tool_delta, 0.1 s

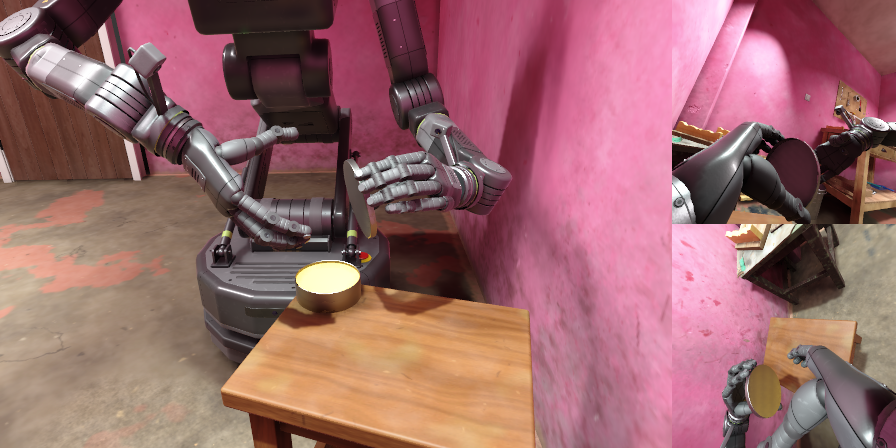R -53 167 518, 93 18 32, 10 70 -70, 96, tips 15 -21 118, 21 115 118, 4 115 120, -13 116 116, -28 114 96. L 26 191 528, -95 22 -23, -4 64 77, 96, tips 15 14 122, 21 -101 125, 4 -103 125, -13 -97 122, -27 -96 106. Camera 774, -2 40 92, 100 5 0

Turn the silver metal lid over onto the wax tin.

R500500508501502500500t500499500i500500500m500500500r500500500l500500499 L510502500515513495490t500491503i500508502m500500500r500500500l500500500
